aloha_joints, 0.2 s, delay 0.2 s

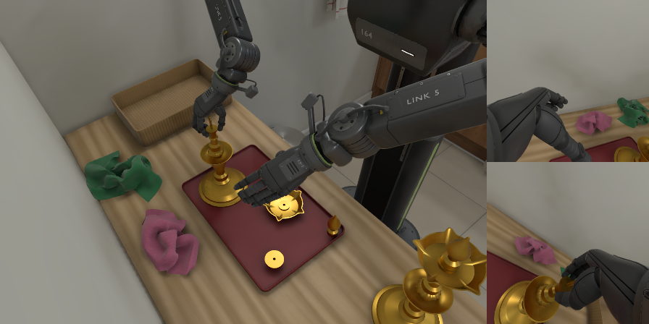R joints 106 42 -124 115 50 -66 102, 530 -172 1086, 0 0 -100, 97 -24 0, 24, tips 12 20 105, 18 56 106, 3 58 105, -10 50 102, -23 52 92. L joints -56 144 38 110 34 -16 141, 572 80 1178, 6 -64 -77, -100 -9 0, 81, tips 13 10 103, 18 -89 104, 3 -89 105, -11 -90 102, -24 -88 86. Torso joints 882. Base. Camera 815 431 1696, -34 -57 -75, -80 59 -8
[-0.975, 2.511, 0.664, 1.918, 0.601, -0.280, 2.460, 1.00, 0.013, 0.010, 0.103, 0.018, -0.089, 0.104, 0.003, -0.089, 0.105, -0.011, -0.090, 0.102, -0.024, -0.088, 0.086, 1.844, 0.728, -2.166, 2.009, 0.872, -1.150, 1.776, 0.30, 0.012, 0.020, 0.105, 0.018, 0.056, 0.106, 0.003, 0.058, 0.105, -0.010, 0.050, 0.102, -0.023, 0.052, 0.092, 0.882, 0.000, 0.000, 0.000]

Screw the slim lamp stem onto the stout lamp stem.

[-0.976, 2.513, 0.662, 1.914, 0.603, -0.277, 2.459, 1.00, 0.013, 0.010, 0.103, 0.018, -0.089, 0.104, 0.003, -0.089, 0.105, -0.011, -0.090, 0.102, -0.024, -0.088, 0.086, 1.895, 0.894, -2.244, 1.908, 1.294, -0.514, 0.518, 0.48, 0.012, 0.013, 0.104, 0.018, 0.065, 0.105, 0.003, 0.065, 0.105, -0.010, 0.063, 0.102, -0.023, 0.065, 0.092, 0.881, 0.000, 0.000, 0.000]
